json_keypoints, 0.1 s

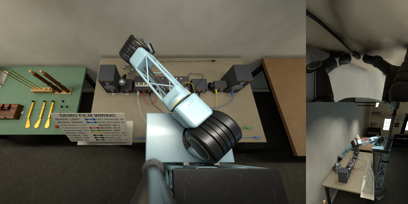R 834 387 8, 22 54 -81, -87 49 9, 27, tips 0 -26 157, 30 125 157, 0 24 160, -30 123 159. Base. Head 0 69. Camera -4 203 1105, 36 0 -93, 0 -100 0
{"arm": {"points": [808.1, 322.1, 105.7, 854.6, 375.0, 5.7, 813.6, 398.2, 10.1], "thumb": [0.0, -26.4, 156.6], "index": [30.3, 124.8, 156.7], "middle": [0.0, 24.2, 160.2], "ring": [-30.3, 122.9, 158.7]}, "base": [0.0, 0.0, 0.000], "head": [0.000, 1.200]}

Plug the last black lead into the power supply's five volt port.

{"arm": {"points": [807.5, 321.8, 102.0, 851.7, 376.0, 2.1, 814.0, 397.3, 6.5], "thumb": [0.0, -24.3, 158.3], "index": [30.3, 124.7, 156.8], "middle": [0.0, 20.7, 160.2], "ring": [-30.3, 125.4, 156.2]}, "head": [0.000, 1.198]}
